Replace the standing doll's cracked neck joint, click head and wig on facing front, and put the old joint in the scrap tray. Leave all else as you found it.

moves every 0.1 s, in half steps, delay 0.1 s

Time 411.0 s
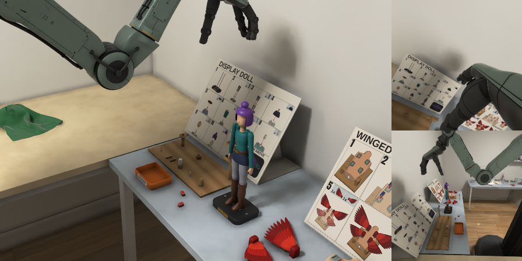C528 R527599573500600500589500547115t519487648i527625649m505626650r484626645e454605524

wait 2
Ri501500500m501500500r500488501
Ri502500500m502500500r500451492
Ri503500500m502500500r502431465
Rm502500500r503443438
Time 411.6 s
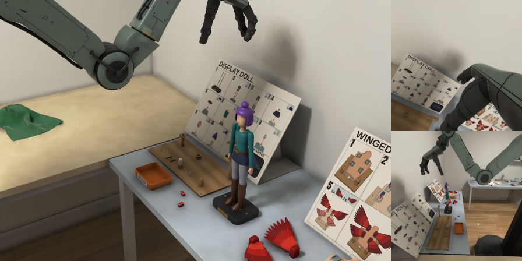C528 R528599573500600500589500546115t519487648i529625649m507626650r483573633e454605524

Rr504475447
hold
Rr500500492
Ri500499500
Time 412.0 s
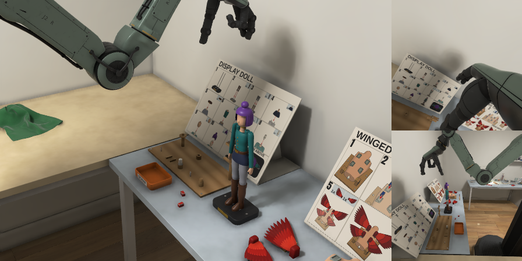C528 R528599573500600500589500546115t519487647i530625649m508626650r487548580e454605524

R502502489t500504501i500494501m500496500
R506504472500498500500t500507501i500491501m500493500
R512510448500496500500t500509501i500489500m500490500
R518514424500494500500t500510500i500490500m500490500
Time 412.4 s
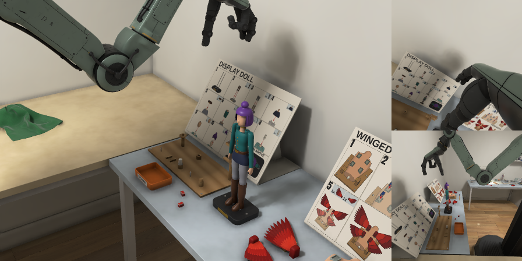C528 R529600567500600500588500548103t520494649i530614650m508618650r487548580e454606520

R522516408500492500500t500510500i500490500m500490500
R522516401501492502500t500510500i500490500m500490500
R523518399501492502500t500510500i500490500m500489500
R523518399500492500500t500511500i500490500m500489500
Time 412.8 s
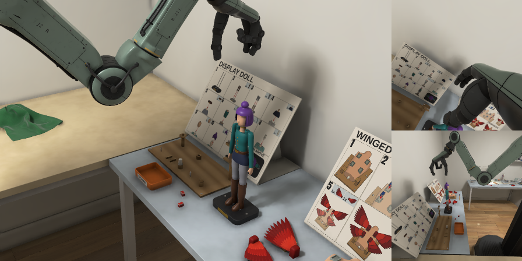C528 R534604546500600501585500553076t520507649i530601650m508605650r487548580e455609507

R522524406498494501500t500510500i500496500m500494500
R518536420498494501500t500503500i500497500m500495500
R511542446t500503500m500496500
R505540474500498500500t500501500i500498500m500498500
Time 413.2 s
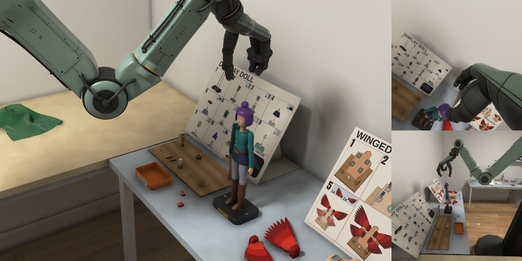C528 R537611529500600500582500557061t520515649i530595650m508596650r487548580e454612497

R501528491t500508499i500495499m500496499r500501497
Rt500501500i501500500m500499500r500501500
Rr500500501
Ri500502500
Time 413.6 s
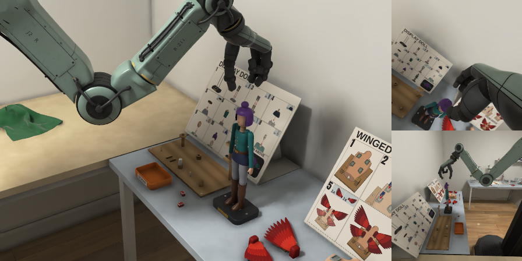C528 R537614528500600500582500557057t520518649i531594650m508594650r487549579e452614496

R500500500t500499500
R502508499
R503522497
R504536494500502500500
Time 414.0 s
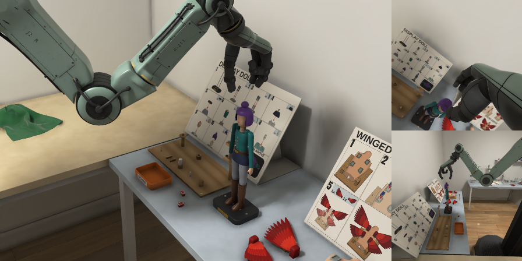C528 R538617528500600500582500557058t520517649i531594650m508594650r487548580e451614496

R503546492
R503548492
R502546495
R500544500
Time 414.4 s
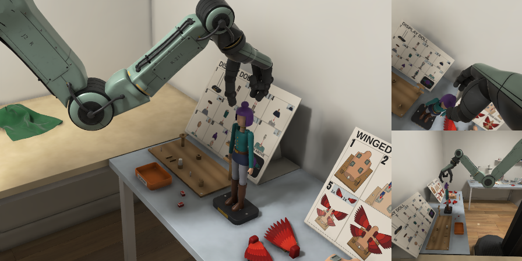C528 R539627526499600500582500557058t520517649i531594650m508594650r487548580e447618494

R500542500
R500538500
R500534500
R500522500
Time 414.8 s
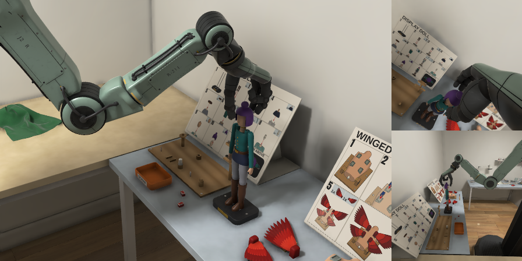C528 R539635526499600500582500557058t520517649i531594650m508594650r487548580e443620494

R500508500
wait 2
Rt500502500i500498500m500498500
Rt500505500i500495500m500495500
Rt500505500m500495500
